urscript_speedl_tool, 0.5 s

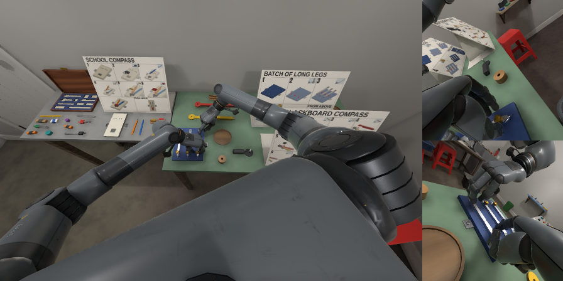R -20 670 444, -12 99 -7, -84 -14 -52, 0, tips 35 77 94, 30 110 121, 6 40 65, -13 38 59. L -71 651 294, 5 100 0, -99 5 -12, 21, tips 17 -28 124, 25 -66 125, 6 -66 125, -13 -41 66. Base. Head -24 61. Camera 696, 0 88 48, 100 0 0

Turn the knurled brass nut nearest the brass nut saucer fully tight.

speedl(in_tool([0.000, -0.002, 0.010, 0.00, 0.00, 0.00]), a=5) # right
rq_move(255) # right
set_thumb([0.000, 0.000, 0.000]) # right
set_index([0.000, 0.000, 0.000]) # right
set_middle([0.000, 0.000, 0.000]) # right
set_ring([0.000, 0.000, 0.000]) # right
speedl(in_tool([0.001, 0.001, 0.018, 0.00, 0.00, 0.00]), a=5) # left
rq_move(200) # left
set_thumb([0.000, 0.000, 0.000]) # left
set_index([0.000, 0.000, 0.000]) # left
set_middle([0.000, 0.000, 0.000]) # left
set_ring([0.000, 0.000, 0.000]) # left
set_base([0.000, 0.000, 0.000])
set_head([0.00, 0.00])
